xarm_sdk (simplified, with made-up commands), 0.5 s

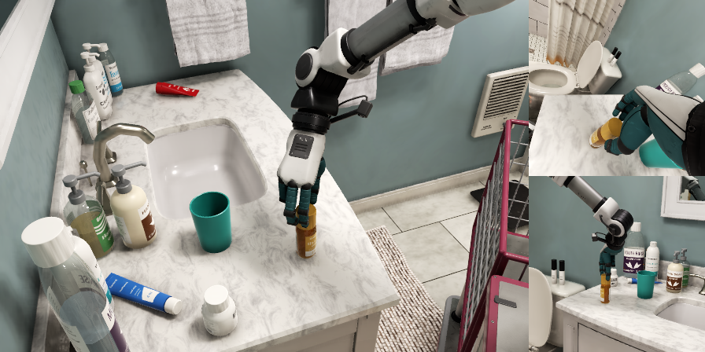R 254 -587 110, 0 0 -100, 100 0 0, 46, tips 15 16 124, 24 77 125, 6 77 125, -10 41 64. Camera 793 -383 617, -71 -37 -60, -42 90 -6
arm.set_servo_cartesian([254.1, -586.6, 110.5, -179.9, -0.1, 90.0])
arm.set_gripper_position(411)
arm.move_thumb(15.3, 15.9, 124.4)
arm.move_index(23.9, 77.5, 125.2)
arm.move_middle(5.8, 77.1, 125.1)
arm.move_ring(-9.9, 40.6, 64.3)

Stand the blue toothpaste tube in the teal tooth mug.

arm.set_servo_cartesian([255.0, -586.3, 129.7, -179.9, 0.1, 90.0])
arm.set_gripper_position(403)
arm.move_thumb(15.6, 16.1, 124.5)
arm.move_index(23.9, 78.3, 125.1)
arm.move_middle(5.8, 76.9, 125.1)
arm.move_ring(-9.9, 40.4, 66.2)
